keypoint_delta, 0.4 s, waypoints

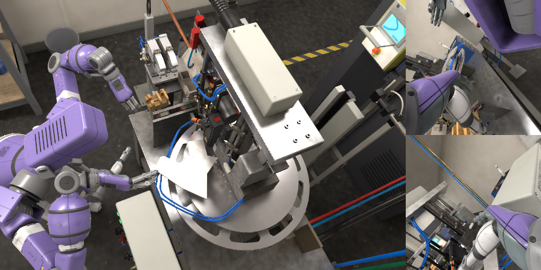R -73 976 396, 63 16 76, 77 2 -64, 96, tips 15 -12 123, 21 106 124, 4 106 125, -13 107 122. L -161 1192 751, 33 93 15, -48 3 88, 82, tips 15 2 124, 21 -95 125, 4 -95 125, -12 -95 122. Camera 1573, 11 88 46, 99 -13 0

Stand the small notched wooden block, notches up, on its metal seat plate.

R500500500 L497496500498503501500500492t500500500i500500500m500500500r500500500
